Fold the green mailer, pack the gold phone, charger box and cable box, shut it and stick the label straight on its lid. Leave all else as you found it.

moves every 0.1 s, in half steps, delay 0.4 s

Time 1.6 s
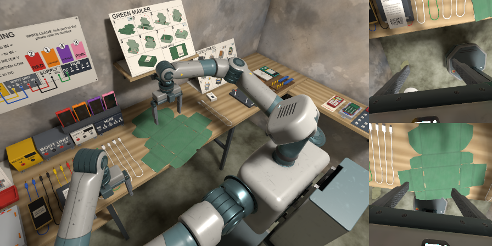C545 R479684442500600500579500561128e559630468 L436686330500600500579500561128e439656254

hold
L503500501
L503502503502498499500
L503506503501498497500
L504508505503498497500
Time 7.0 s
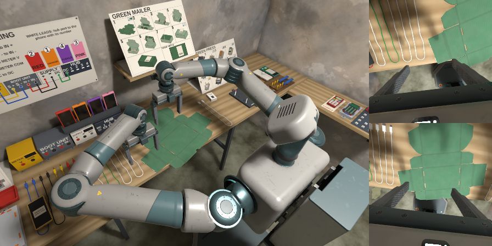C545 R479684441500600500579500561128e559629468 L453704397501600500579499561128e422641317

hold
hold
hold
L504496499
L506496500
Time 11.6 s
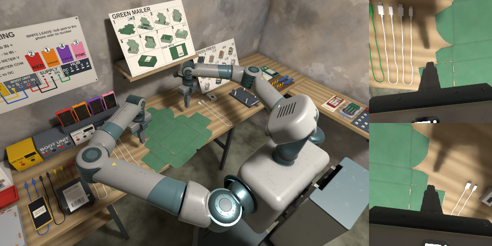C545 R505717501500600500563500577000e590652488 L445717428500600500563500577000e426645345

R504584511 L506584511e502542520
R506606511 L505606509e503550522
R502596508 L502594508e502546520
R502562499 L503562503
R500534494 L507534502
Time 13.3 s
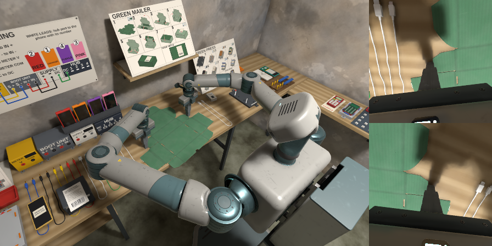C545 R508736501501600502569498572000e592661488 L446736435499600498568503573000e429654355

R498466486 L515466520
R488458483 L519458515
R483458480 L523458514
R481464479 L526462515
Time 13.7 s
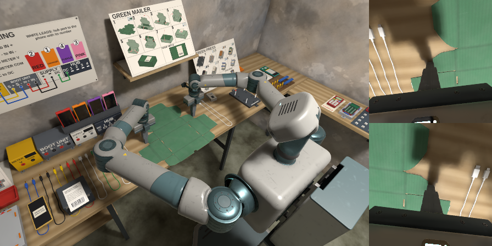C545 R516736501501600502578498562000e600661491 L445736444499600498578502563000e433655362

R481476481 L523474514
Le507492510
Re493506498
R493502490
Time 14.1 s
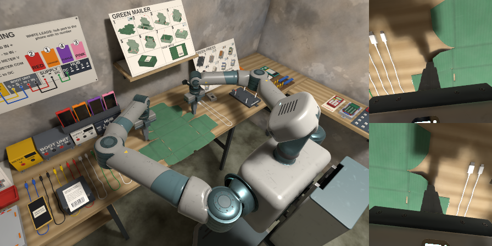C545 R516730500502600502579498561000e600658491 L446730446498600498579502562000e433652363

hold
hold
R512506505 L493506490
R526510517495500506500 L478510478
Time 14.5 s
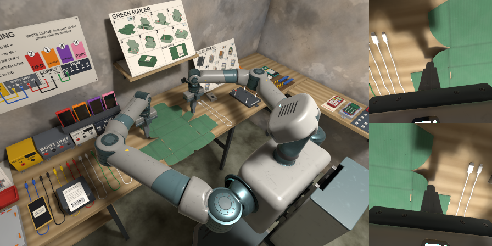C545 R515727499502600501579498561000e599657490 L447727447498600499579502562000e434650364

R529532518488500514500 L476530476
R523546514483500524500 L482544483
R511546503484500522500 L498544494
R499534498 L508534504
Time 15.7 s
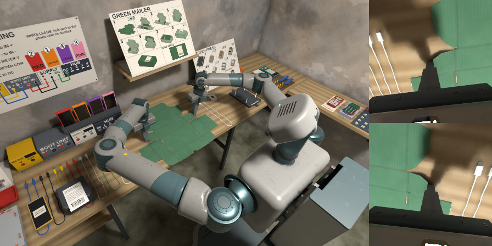C545 R516735500488599491578515561000e609664492 L445735445500600500579500561000e432655362

R466456473
R455440464
R449444457
R446460454
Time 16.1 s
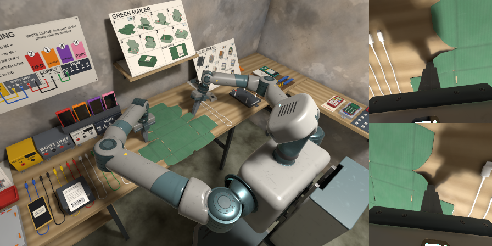C545 R515733499471593477573537557000e617670492 L445735445499600500579501561000e432655362

R448486454e450490495
R446506454
R449526457
R452538463
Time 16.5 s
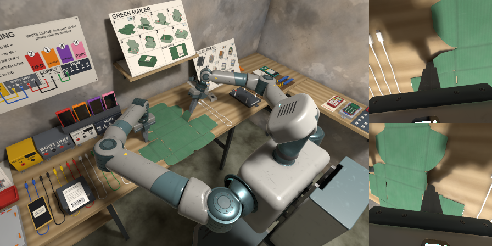C545 R508725494468591475572540556000e613667492 L445736445500600500579500561000e432655362

R465550469
R474550477 L502498499501500497500
R487538485 L507498502508500487500
L511498507517500476500
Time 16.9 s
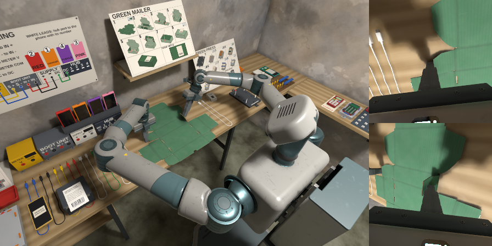C545 R500725487468592475572540556000e606666492 L445736445500600500579500561000e432655362

L513494508525500467500e476532445
L515490508530500463500e474536439
L516488510532500461500e477538440
L518486511530500463500
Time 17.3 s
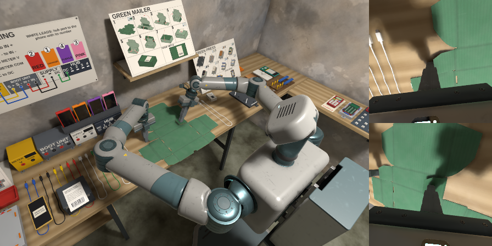C545 R494733483468592475572540556000e601671490 L446735445501600501579498561000e432656361

L521484514523500472500
L525476519
L538456526
L549440537
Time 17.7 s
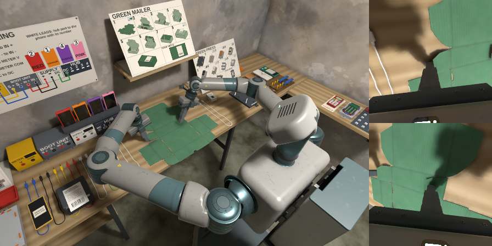C545 R494733483468592476572540556000e601670490 L447734446520597516576474559000e428660351

L555444541
L558462543
L557486541
L557506541
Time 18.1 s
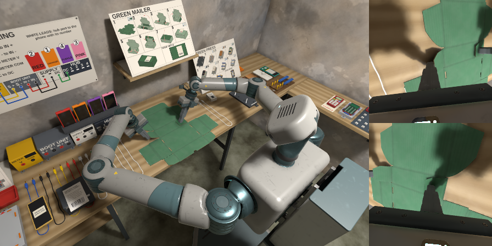C545 R494733483468592476573540556000e601670490 L450731449532592525572460556000e426663347

L554526539e523510552
L549540535
L538548528
L527546519
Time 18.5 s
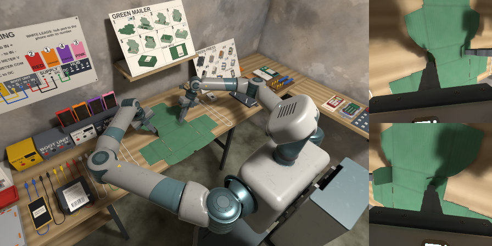C545 R494733483468592475572540556000e601671490 L459724456532592525572460556000e429660354

L516532510
hold
L504506501
hold
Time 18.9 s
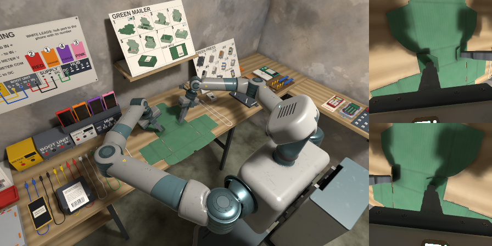C545 R494733483468592475572540556000e601671490 L466729462532592525572460556000e432662361

hold
R499482498
R501458496
R506422492506500500500
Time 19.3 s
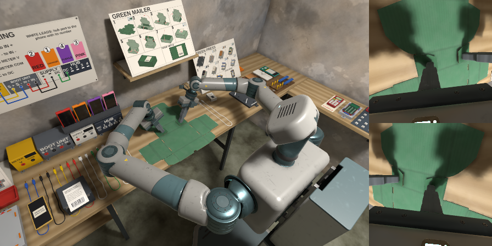C545 R494733483468592476572540556000e601671490 L468733463532592525572460556000e433664362

R518400484514502498500
R536404461522502495500
R552424438525504494500
R564456417525504494500
R572478404523502495500e531460505 L501498497
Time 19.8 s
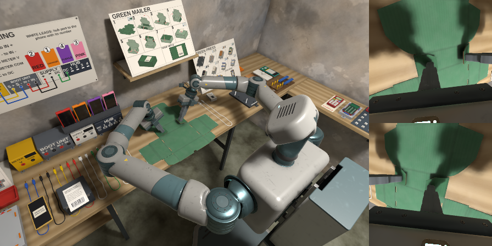C545 R494728483468592476572540556000e601668490 L468733463532591525572460556000e433664362

R575492399522502495500e524464503 L501480497
R576498396519502494500e511470501 L504456499
R575504392519502494500 L513418500502500499500
R570508390521502493500 L530396501503500497500
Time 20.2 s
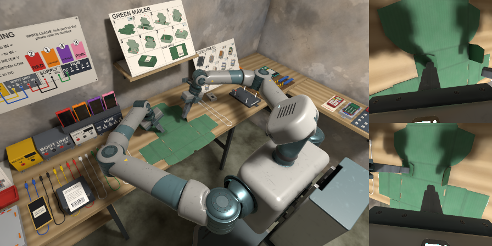C545 R501715474470595489574530559000e606658492 L468733463532591525572460556000e433664362

R563516388521502493500 L567412500
R556522386521502493500 L603450495503500495500
R550530388521502493500 L627496491503500495500e512500524
R544542394521502493500 L629530491505500494500
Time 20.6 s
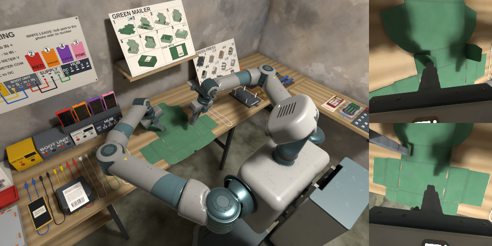C545 R513714458472596501576521561000e609652492 L469728463532591525572459556000e433661362

R534564414523504495500 L610568488505500494500
R522584438522504495500 L582594487505500494500
R512570465516502497500e426540473 L549592489e506556506
Re464524484 L525572492e506544505
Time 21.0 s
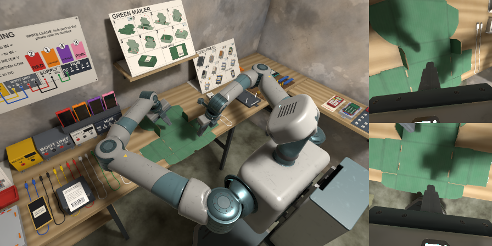C545 R522718440476596514577511562000e599650490 L482717463534590527571457555000e433657364

L510542497e503522501
Le503516503
R504500499
hold
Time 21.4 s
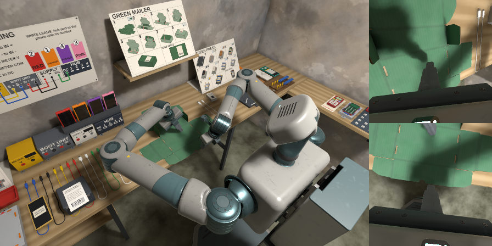C545 R526729428478594526579501562000e581655485 L497730461536589528570454555000e435664366

hold
hold
hold
R500500500
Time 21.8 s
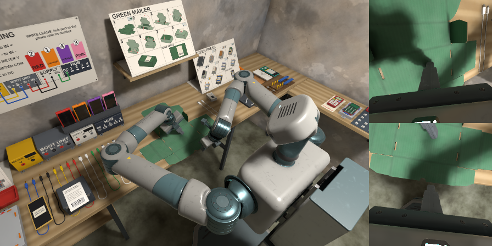C545 R527731428478594527579500562000e579656484 L498734461537588529570453554000e435666366

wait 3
R504530501
R506554505
R499554511
R491530519
R489502518500500500500
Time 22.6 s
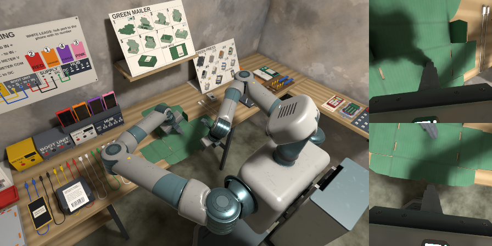C545 R527731428479594527579500562000e579656484 L498734461537588529570453554000e435666366

R492484513
R494472506
R492462509
R488450514 L503510497
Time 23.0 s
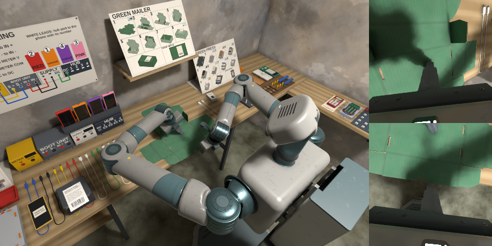C545 R526739429479594527579500562000e581662484 L498734461537588529570453554000e435666366

R482438523
R474440531
R468448539
R464462545
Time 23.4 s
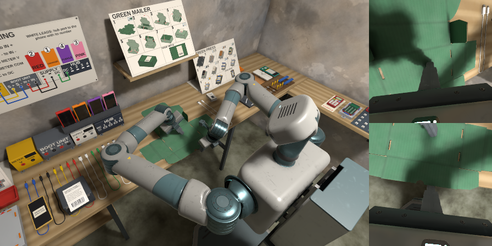C545 R525736431479594526579500562000e582660485 L498734461537588530570453554000e435666366

R463474548
R465482547
R466490544
R468496544
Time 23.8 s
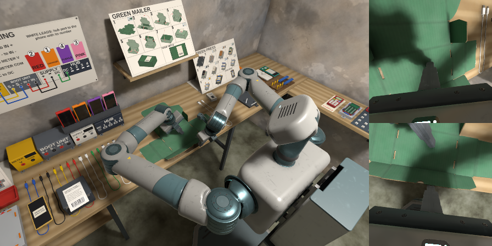C545 R522727434480594526579500562000e584653486 L498734461536588530570453554000e435666366

R469502541
R470510539e508504504
R474516536
R475524533
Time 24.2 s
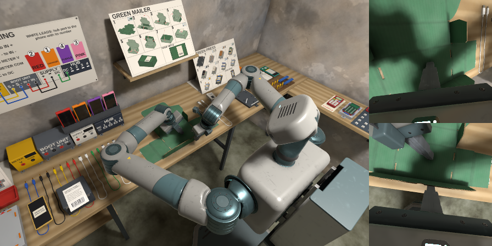C545 R517724441480594526579500562000e586650487 L498734461536588530570453554000e435666366

R480528529
R484532524
R489532518 L505508494
R492526513 L505496494
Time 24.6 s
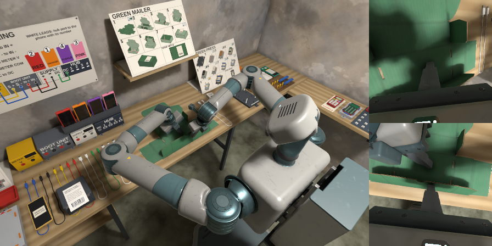C545 R512725448479594526579500562000e587651487 L498734461536588530570453554000e435666366

L505482494497502499500
L499472492501512504500
L491462490507522508500
L487460485510532512500
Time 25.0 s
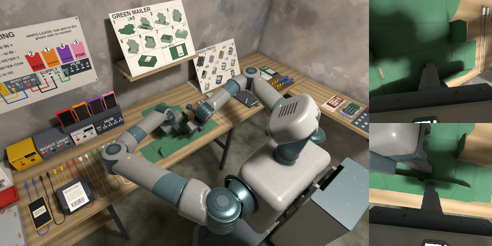C545 R509728451479594527579500562000e588653487 L498734461536588530570453554000e435666366

L486460481512534513510
L486462481512536513507
L486464481513536515500
L488464481513536515500
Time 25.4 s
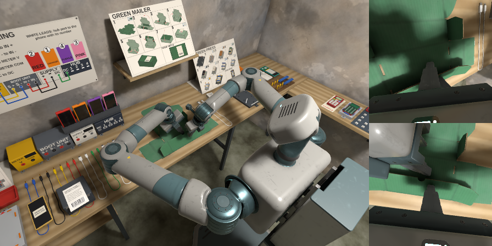C545 R508729452478594528579500562000e588654487 L498731460536589529573454550000e435664365

L488464481513536515505
L487468479512536513500
L488472476512536513500e490482482
L492476473512536513500
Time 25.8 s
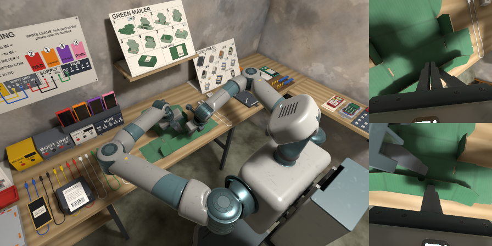C545 R508729452478594528579500562000e588654487 L495725457535589528585457531004e433661363

L493478471513534515505
L492480469513534515500
L494484466513536515500
L495488464512536513500
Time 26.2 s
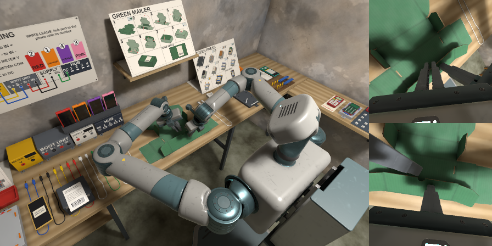C545 R508729452478594528579500562000e588654487 L493720454534590528592462510008e431659360

L494490462514536512505
R502514499 L496492459514536512500
L496494459513536515500
L497496459513536515500
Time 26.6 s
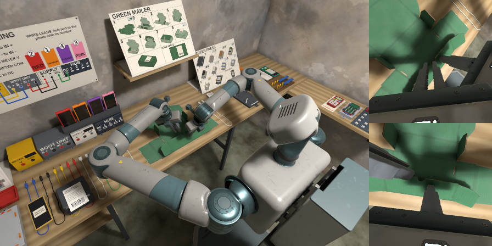C545 R508729452478594528579500562000e588654487 L492716449532590528595470489013e429656355

L499496456513536515505
L499496456512536513500e489496464
L497496457512536513500e488496462
L497496459512534513500e490496463
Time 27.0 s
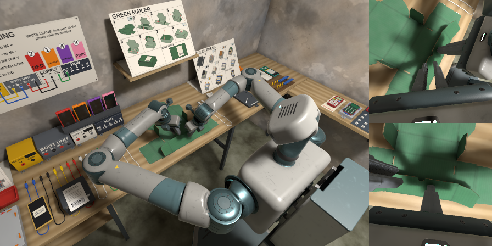C545 R508729452478594528579500562000e588654487 L491715443531590529592479467018e427656350

L497496459513536515505
L497496457513536515500
L497494457513536515500
L497496457512536513500
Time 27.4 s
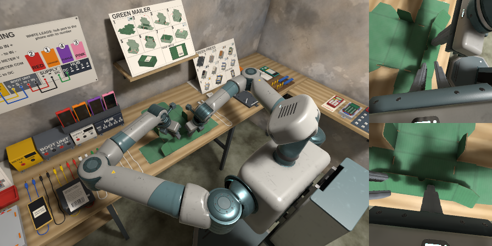C545 R508730452478593528579500562000e588654487 L490714436530591530585489448023e425656344

L498496461512534513505
L499498471509524510500
hold
hold
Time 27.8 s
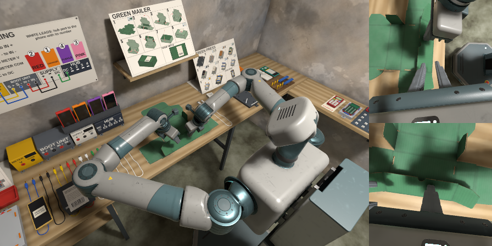C545 R508730452478593528579500562000e588655487 L490714429529591531573500432028e424655337

hold
hold
hold
hold
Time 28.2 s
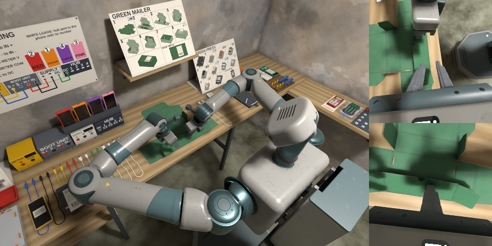C545 R508730452478593528579500562000e588655487 L489713423528590532562509422033e422656332

L500500500
hold
hold
hold
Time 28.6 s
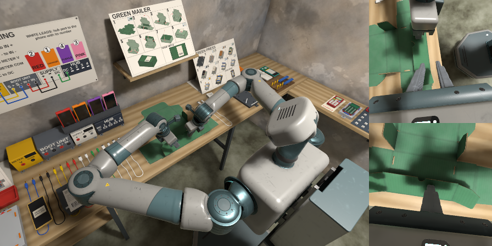C545 R508730453478593528579500562000e588655487 L489713423528590532561509421033e422656332

R505498496497502499500
R508484491
R515472483
R524466471
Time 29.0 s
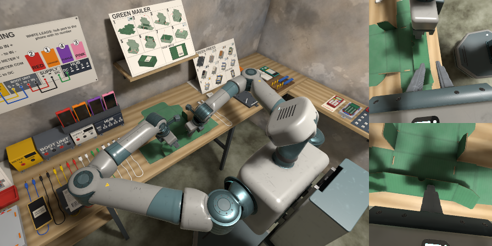C545 R508730453478593528579500562000e588655487 L489714423528590532561509421033e422656332

R532468461
R538476454
R537488452
R540498454497504499500
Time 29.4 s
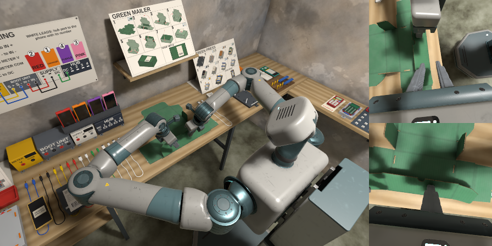C545 R509727451479594527579500561000e588654487 L489714423528590532561509421033e422656332

R540500466492514501500
R539500483484526503500 L503506503
R537498499478536505500 L507540515500502500500
R537498505477540505500 L510580531
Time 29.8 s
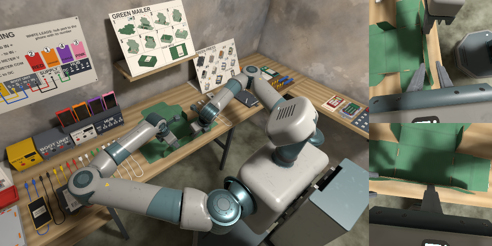C545 R515724444479594527579500561000e587651487 L489714423528590532561509421033e422656332

R536498507475542506500 L513600534
R535498510475544506500 L513596529
R533500513475544506500 L512564517
R532500515477542505500 L508532506501500502482
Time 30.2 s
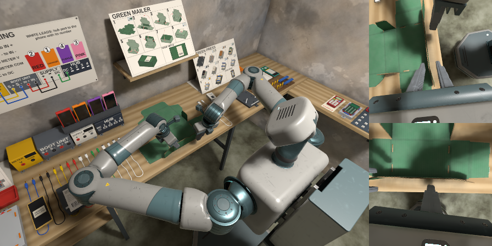C545 R521724441481596522587506549000e590652488 L489717425528590532561509421033e423657332

R531502518477542505500 L504510501
R529504520475542506500e571522511 L504500499500500500469
R528506521475542506500e575518512 L502500499
R526506523475542506500
